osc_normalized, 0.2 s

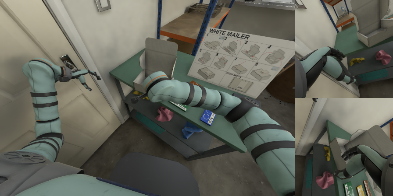R 433 87 120, 8 2 -100, 93 36 8, 46, tips 13 10 105, 18 69 105, 3 69 106. L 447 396 121, 3 -35 -94, -99 13 -8, 68, tips 12 1 104, 18 -80 106, 3 -80 105. Base. Camera 139 22 501, 57 15 -81, 21 -98 -3

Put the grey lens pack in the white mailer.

[0.102, -0.289, -0.030, 0.002, 0.010, 0.163, -0.70, 0.000, -0.033, 0.000, 0.000, 0.034, 0.000, 0.000, 0.034, 0.000, 0.002, -0.007, 0.002, 0.000, 0.000, 0.000, -0.69, 0.000, 0.000, 0.000, 0.000, 0.000, 0.000, 0.000, 0.000, 0.000, 0.000, 0.000, 0.000]
